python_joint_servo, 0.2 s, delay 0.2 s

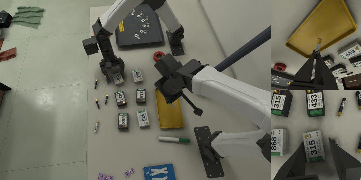R joints 13 35 93 53 58 89, 417 -87 821, -14 51 -85, 97 24 -1, 65. L joints 58 -7 122 51 90 -1, 194 86 870, 13 -21 -97, 86 51 0, 7. Camera 355 299 1477, -3 -42 -90, -99 12 -2
right.servo_j([0.229, 0.611, 1.624, 0.926, 1.021, 1.550])
right.gripper.move(0.065)
left.servo_j([1.012, -0.119, 2.126, 0.890, 1.567, -0.018])
left.gripper.move(0.007)

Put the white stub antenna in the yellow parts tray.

right.servo_j([0.210, 0.552, 1.524, 1.071, 1.021, 1.539])
left.servo_j([1.012, -0.079, 2.239, 0.758, 1.563, -0.018])
left.gripper.move(0.000)
